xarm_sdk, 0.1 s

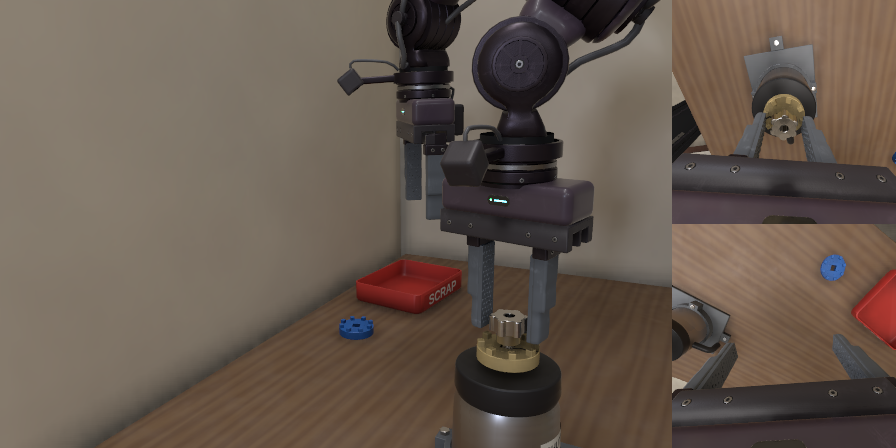R 401 -380 223, 0 0 -100, 0 -100 0, 110. L 379 -143 163, 0 0 -100, 66 -76 0, 41. Base. Camera 552 300 358, -6 -97 -23, -100 7 -3
right.set_servo_cartesian([400.8, -380.1, 223.2, -179.9, 0.1, 0.0])
right.set_gripper_position(850)
left.set_servo_cartesian([379.3, -142.9, 162.9, 179.9, 0.2, 41.0])
left.set_gripper_position(314)
base.move(0.0, 0.0, 0.0)

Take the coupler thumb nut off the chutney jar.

right.set_servo_cartesian([400.9, -379.9, 223.3, -179.9, 0.1, 0.0])
left.set_servo_cartesian([379.3, -142.7, 162.8, 179.9, 0.2, 41.0])
left.set_gripper_position(5)
